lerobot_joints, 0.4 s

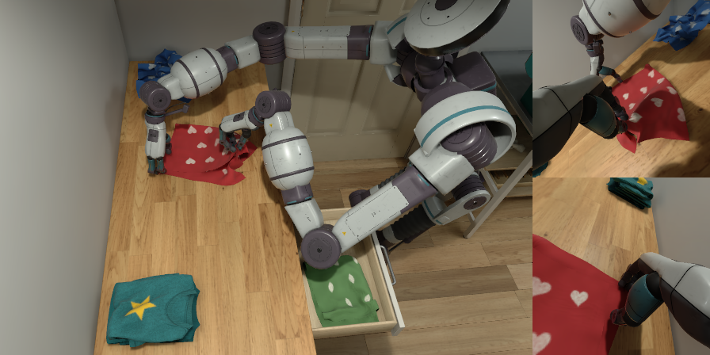R joints 105 24 -84 55 97 -66 -45, 907 -116 829, -8 -22 -97, 32 92 -23, 56, tips 21 19 153, 30 96 154, 6 96 154. L joints 74 16 -52 117 22 -103 49, 657 -85 928, 1 0 -100, -98 21 -1, 0, tips 19 -45 153, 30 -62 155, 6 -62 154. Torso joints 423. Base. Camera 719 898 2019, -11 -60 -79, -99 11 5
{"right_j1.pos": 105.3, "right_j2.pos": 24.2, "right_j3.pos": -83.9, "right_j4.pos": 55.0, "right_j5.pos": 96.5, "right_j6.pos": -66.3, "right_j7.pos": -44.7, "right_grip.pos": 47, "right_thumb_x.pos": 21.5, "right_thumb_y.pos": 19.4, "right_thumb_z.pos": 153.4, "right_index_x.pos": 29.9, "right_index_y.pos": 96.1, "right_index_z.pos": 154.3, "right_middle_x.pos": 6.0, "right_middle_y.pos": 96.2, "right_middle_z.pos": 154.3, "left_j1.pos": 74.4, "left_j2.pos": 16.0, "left_j3.pos": -51.9, "left_j4.pos": 117.3, "left_j5.pos": 22.1, "left_j6.pos": -103.2, "left_j7.pos": 49.0, "left_grip.pos": 0, "left_thumb_x.pos": 19.2, "left_thumb_y.pos": -44.6, "left_thumb_z.pos": 153.4, "left_index_x.pos": 30.4, "left_index_y.pos": -62.1, "left_index_z.pos": 154.8, "left_middle_x.pos": 5.6, "left_middle_y.pos": -61.9, "left_middle_z.pos": 154.4, "t1.pos": 423.3, "forward.pos": 0.0, "left.pos": 0.0, "turn_left.pos": 0.0}

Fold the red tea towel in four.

{"right_j1.pos": 105.0, "right_j2.pos": 23.7, "right_j3.pos": -84.4, "right_j4.pos": 54.3, "right_j5.pos": 96.1, "right_j6.pos": -66.4, "right_j7.pos": -44.8, "right_grip.pos": 50, "right_thumb_x.pos": 21.6, "right_thumb_y.pos": 19.6, "right_thumb_z.pos": 153.4, "right_index_x.pos": 30.6, "right_index_y.pos": 102.4, "right_index_z.pos": 154.7, "right_middle_x.pos": 6.1, "right_middle_y.pos": 96.4, "right_middle_z.pos": 154.4, "left_j1.pos": 74.2, "left_j2.pos": 14.4, "left_j3.pos": -54.2, "left_j4.pos": 115.8, "left_j5.pos": 20.5, "left_j6.pos": -102.4, "left_j7.pos": 50.4, "left_grip.pos": 0, "left_thumb_x.pos": 21.7, "left_thumb_y.pos": -50.3, "left_thumb_z.pos": 152.2, "left_index_x.pos": 29.3, "left_index_y.pos": -56.9, "left_index_z.pos": 153.2, "left_middle_x.pos": 5.6, "left_middle_y.pos": -61.0, "left_middle_z.pos": 154.0, "t1.pos": 424.0, "forward.pos": 0.1, "left.pos": -0.1, "turn_left.pos": 0.0}
